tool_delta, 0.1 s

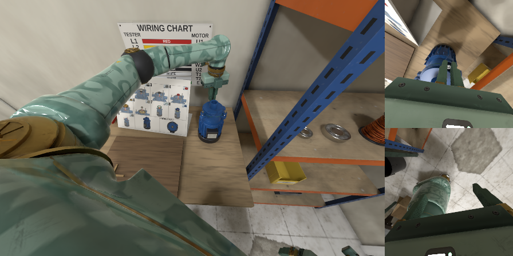R 351 607 -85, 0 100 -1, 73 -1 -68, 110. L 95 381 512, 0 100 0, 95 0 30, 9. Base. Head 36 50. Camera 594, 0 77 64, 100 0 0

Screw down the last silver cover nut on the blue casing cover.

R500500500 L500502500500500558491 B500500500
